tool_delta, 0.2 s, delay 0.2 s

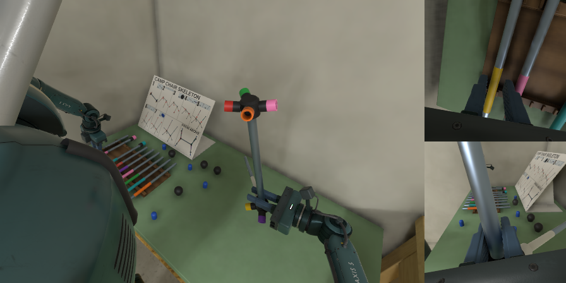R 159 468 362, -79 16 59, 56 -20 81, 18. L -482 640 710, -14 99 10, 81 17 -56, 24. Base. Camera 677, 5 61 79, 100 -8 0

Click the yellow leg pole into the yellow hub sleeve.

R500500500500500500482 L501500510501500500476 B500500500
